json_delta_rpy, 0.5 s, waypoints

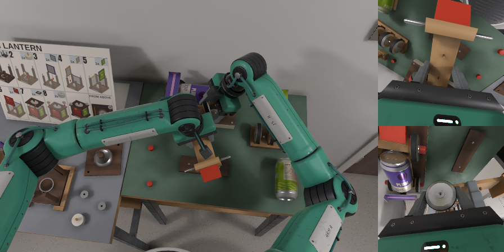R 583 -240 179, -8 50 -86, -99 -17 -1, 64. L 504 -212 156, 3 -19 -98, -17 97 -19, 51. Camera 142 -183 1046, 42 0 -91, -9 -100 -4

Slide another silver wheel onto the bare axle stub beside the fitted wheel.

{"right": {"position": {"x": 0.3, "y": 0.0, "z": -0.2}, "grip": 0.72}, "left": {"position": {"x": 0.1, "y": 0.2, "z": 0.6}, "grip": 0.38}}
